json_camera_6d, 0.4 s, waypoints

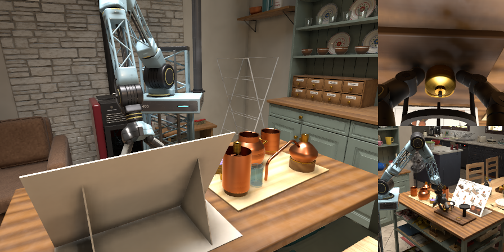R -164 157 854, 20 98 -2, 89 -17 43, 47, tips 0 -37 176, 30 124 158, 0 33 178, -30 124 158. Camera 436, -3 -96 -28
{"arm": {"position": [-0.164, 0.157, 0.854], "rotation": [-0.420, 0.104, 0.901, 0.886, -0.169, 0.432], "gripper": 0.047, "thumb": [0.000, -0.037, 0.176], "index": [0.030, 0.124, 0.158], "middle": [0.000, 0.033, 0.178], "ring": [-0.030, 0.124, 0.158]}}

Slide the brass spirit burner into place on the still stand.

{"arm": {"position": [-0.172, 0.154, 0.869], "rotation": [-0.332, 0.417, 0.846, 0.893, -0.151, 0.424], "gripper": 0.022, "thumb": [0.000, -0.024, 0.174], "index": [0.030, 0.120, 0.160], "middle": [0.000, 0.016, 0.175], "ring": [-0.030, 0.120, 0.160]}}
